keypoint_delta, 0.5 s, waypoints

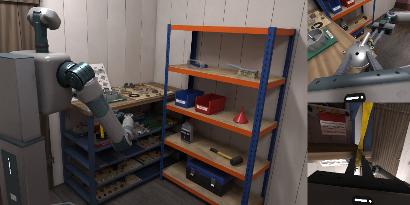R -359 626 1813, -84 5 54, -55 -12 -83, 21. L -466 566 1870, 75 65 14, 15 4 -99, 58. Base. Camera 1470, 1 28 96, 100 -4 0

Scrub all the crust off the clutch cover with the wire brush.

R497500501489499483512504518 L502513501496502498498508489 B500500500
